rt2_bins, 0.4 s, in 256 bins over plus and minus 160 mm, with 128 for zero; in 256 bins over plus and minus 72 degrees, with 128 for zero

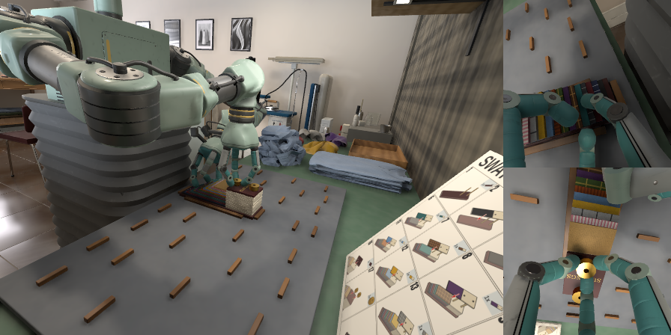R 432 14 95, 0 0 -100, 34 94 0, 20, tips 0 -19 146, 15 9 147, -16 9 147. L 303 17 50, 1 -75 -66, -99 -9 9, 9, tips 0 0 146, 16 -10 109, -16 -9 108. Base. Camera 693 -482 330, -39 86 -34, 90 44 8

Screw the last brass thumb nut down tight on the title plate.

0 128 128 129 128 128 160 202 128 122 129 133 131 129 121 132 129 128 128 128 128 128 128 229 128 128 128 128 128 128 128 128 128 128 128 128
